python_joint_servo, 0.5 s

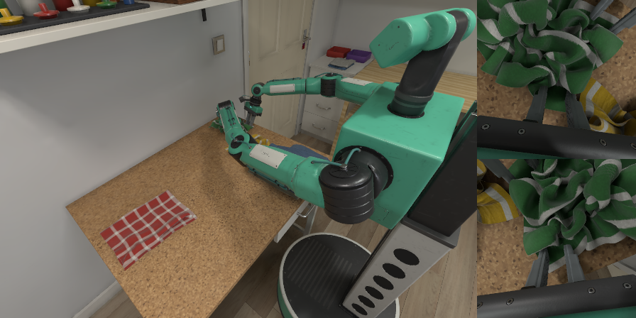R joints 76 32 -85 56 98 -69 -55, 772 -241 798, 8 33 -94, 97 -25 0, 23. L joints 71 -10 -65 31 68 -71 -32, 776 -112 799, 12 -32 -94, -93 -38 1, 27. Torso joints 585. Base. Camera 14 655 1555, 52 -54 -66, -75 -66 -4
right.servo_j([1.321, 0.555, -1.489, 0.983, 1.708, -1.197, -0.966])
right.gripper.move(0.023)
left.servo_j([1.238, -0.166, -1.135, 0.547, 1.179, -1.237, -0.567])
left.gripper.move(0.027)
torso.move(0.585)
base.move(0.000, 0.000, 0.000)

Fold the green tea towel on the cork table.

right.servo_j([1.321, 0.554, -1.488, 0.982, 1.709, -1.198, -0.966])
right.gripper.move(0.026)
left.servo_j([1.237, -0.162, -1.136, 0.556, 1.178, -1.239, -0.562])
